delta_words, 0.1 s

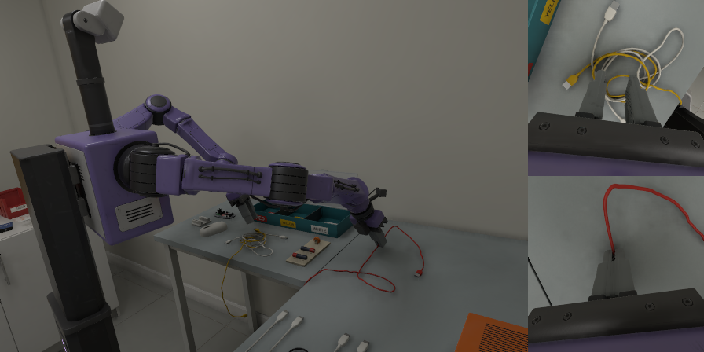R 306 541 1047, 43 88 19, 61 -13 -78, 2. L -103 486 1226, 33 94 -11, -34 0 -94, 28. Base. Camera 573, -3 26 96, 99 12 0

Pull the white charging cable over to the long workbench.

R right 0 open 16 L right 0 B500500500
